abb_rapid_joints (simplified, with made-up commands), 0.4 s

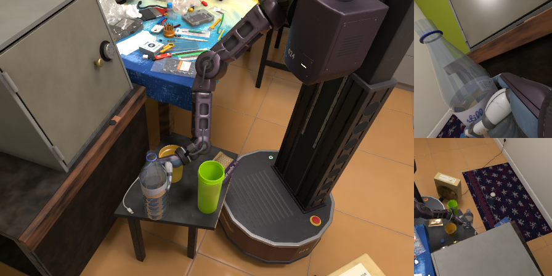R joints 49 10 -120 55 -38 -57 -143, 563 8 161, 62 71 -34, 75 -66 0, 78, tips 13 -7 103, 17 85 105, 3 81 105, -11 83 103, -23 80 90. Torso joints 572. Camera 698 608 1041, -31 -60 -73, -92 39 6
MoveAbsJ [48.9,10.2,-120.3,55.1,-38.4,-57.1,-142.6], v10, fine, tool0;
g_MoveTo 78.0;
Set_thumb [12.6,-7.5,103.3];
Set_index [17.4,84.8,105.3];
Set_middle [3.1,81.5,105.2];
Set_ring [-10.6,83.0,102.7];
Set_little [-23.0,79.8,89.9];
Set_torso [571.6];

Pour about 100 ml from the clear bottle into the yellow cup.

MoveAbsJ [52.6,14.2,-119.3,65.9,-35.3,-60.4,-148.4], v150, fine, tool0;
g_MoveTo 62.3;
Set_thumb [11.9,-0.3,104.2];
Set_index [17.6,79.0,106.7];
Set_middle [3.4,74.2,105.1];
Set_ring [-10.5,81.3,102.9];
Set_little [-22.9,80.1,90.1];
